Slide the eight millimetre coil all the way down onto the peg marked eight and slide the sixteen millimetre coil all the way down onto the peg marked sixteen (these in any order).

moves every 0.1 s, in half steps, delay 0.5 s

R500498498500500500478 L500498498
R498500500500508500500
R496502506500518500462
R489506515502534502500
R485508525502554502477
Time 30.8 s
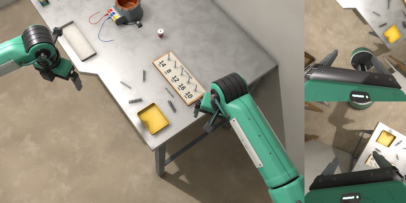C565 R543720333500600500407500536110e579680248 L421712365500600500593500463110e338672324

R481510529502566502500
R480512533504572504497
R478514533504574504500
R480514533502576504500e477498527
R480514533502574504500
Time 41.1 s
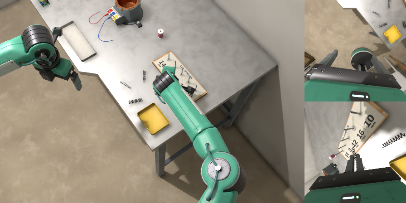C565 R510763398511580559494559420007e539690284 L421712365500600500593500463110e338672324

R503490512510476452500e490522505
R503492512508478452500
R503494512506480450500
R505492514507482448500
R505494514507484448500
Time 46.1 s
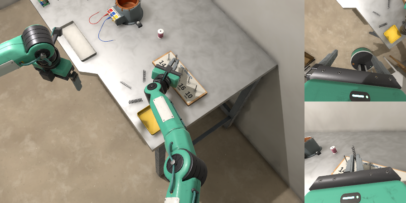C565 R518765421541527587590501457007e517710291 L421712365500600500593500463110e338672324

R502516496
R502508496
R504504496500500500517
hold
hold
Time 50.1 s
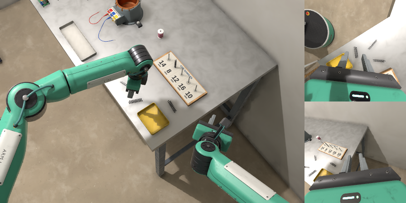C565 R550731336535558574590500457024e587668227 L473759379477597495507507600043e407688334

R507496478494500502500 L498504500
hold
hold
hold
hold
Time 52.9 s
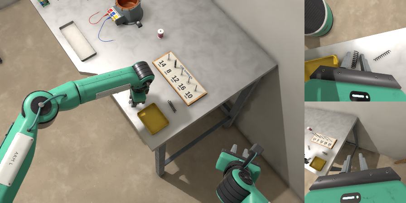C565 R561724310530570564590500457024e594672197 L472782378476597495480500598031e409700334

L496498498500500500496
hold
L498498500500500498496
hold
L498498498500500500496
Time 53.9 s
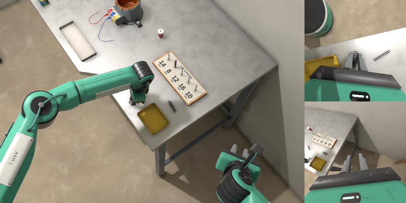C565 R561724310530570564590500457024e594672198 L472782379476597495480500598016e409700334

L504468500504498490500
L508460502507498482500
L518458507511496471500
L529458511516496459500
L539460514518496453500
L549462516518494451500e450488506
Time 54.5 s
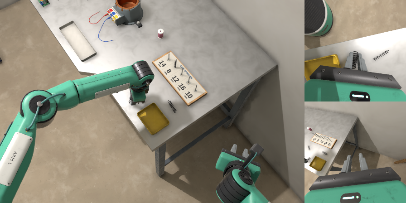C565 R561724310530570564590500457024e594672198 L473779378477597496480500598016e408699335

L559466519516494451500e466502504
L563470521516496451500
L567474523517496449500
L571476524517496449500
L571480524517496449500
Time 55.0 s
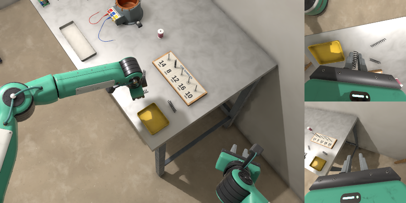C565 R561724310530570564590500457024e594672197 L481769382511599509475494597016e394692337

L571484524517496449500
L569488523515496449500
L563490521515496449500
L555492521515498449500
L549494516514500451500
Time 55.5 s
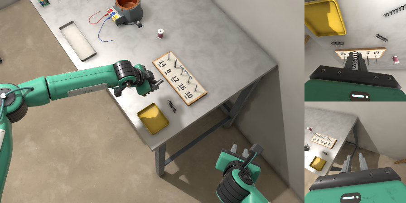C565 R561724310530570564590500457024e594672197 L500761388553581524468493594016e386695338

L542498510512498459500
L534502510508498468500e525596477
L528502509505498482500e527598473
L520506507e529572475
L512504503e527540483
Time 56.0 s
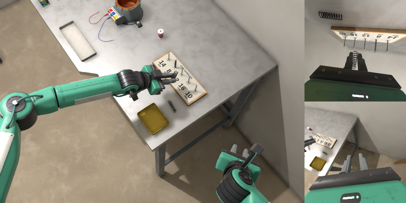C565 R561724310530570564590500457024e594672198 L518758394583545534463498593016e388709338

L506502500500500498500e519522489
hold
hold
hold
hold
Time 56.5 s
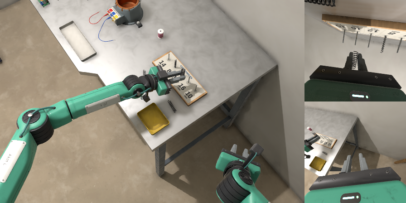C565 R561724310530570564590500457024e594672197 L526758397589526537462500592016e395729333

hold
L498496494
L500494494
hold
L498496496
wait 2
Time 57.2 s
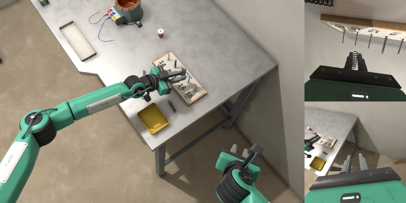C565 R561724310530570564590500457024e594672198 L527759398590525537462501593016e397731332

L504496498
L514498501
L522502503
L526504503502500500500
L520508503
L510512500
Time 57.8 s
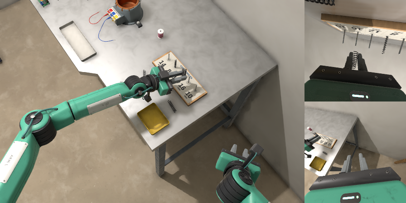C565 R561724310530570564590500457024e594672197 L528759398590525536462501593016e398731332

L502514498
L498522498
L498528496
L498530498
L496530498
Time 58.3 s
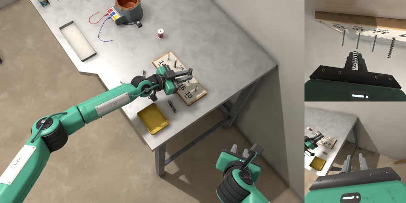C565 R561724310530570564590500457024e594672198 L534761399590525536462500593016e405736328

L496528496
L496524496
L496518498
L498510496
L498502498500500500516
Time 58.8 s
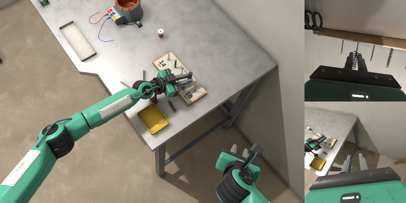C565 R561724310530570564590500457024e594672198 L534768399590525537462500593016e409742324

L496498498
hold
hold
L496496498
hold
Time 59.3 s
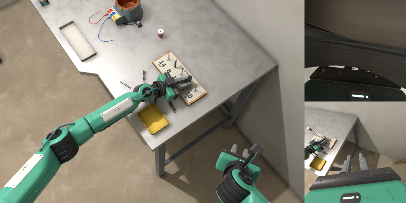C565 R561724310530570564590500457024e594672198 L534774399590525537462500593024e412747321

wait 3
L496496498
hold
hold
L492492498
L484484495
L471468489
L463454484
L459448482
L459446480
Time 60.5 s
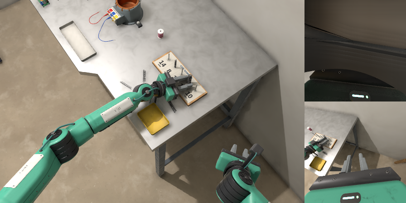C565 R561724310530570564590500457024e594672198 L534774399590525537462500593032e412747321

L463446480
L469452478e470364539
L469458480e485374527
L469462486500500500500e485414513
L473466485e480446505
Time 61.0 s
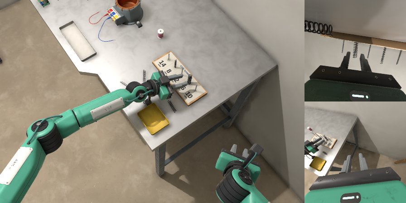C565 R561724310530570564590500457024e594672198 L527766397590525537462500592032e398738329

L473466487
L475468487
L483476489
L492488492
hold
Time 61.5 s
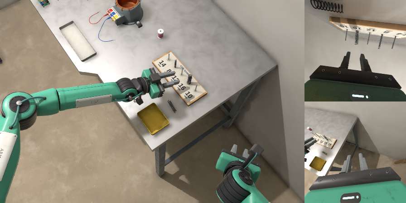C565 R561724310530570564590500457024e594672197 L518755393590525537462500593032e389707338

hold
hold
hold
hold
L500498496
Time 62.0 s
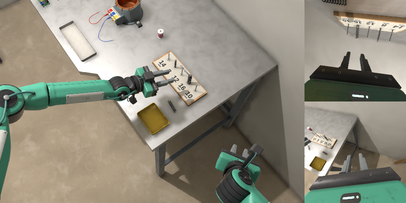C565 R561724310530570564590500457024e594672197 L513749391590525537462500593032e384697338

hold
hold
hold
hold
hold
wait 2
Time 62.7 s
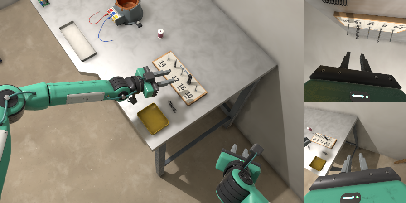C565 R561724310530570564590500457024e594672197 L513749391590525536462500593032e384697338

hold
hold
hold
hold
hold
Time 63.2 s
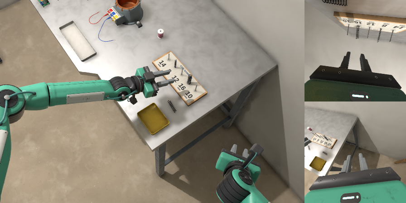C565 R561724310530570564590500457024e594672197 L513749391590525536462500593032e384697338

hold
hold
hold
hold
hold
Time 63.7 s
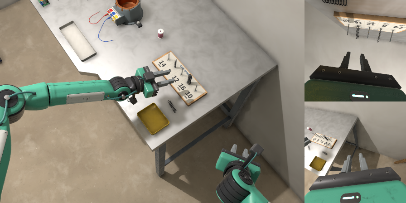C565 R561724310530570564590500457024e594672197 L513749391590525536462500593032e384697338

done
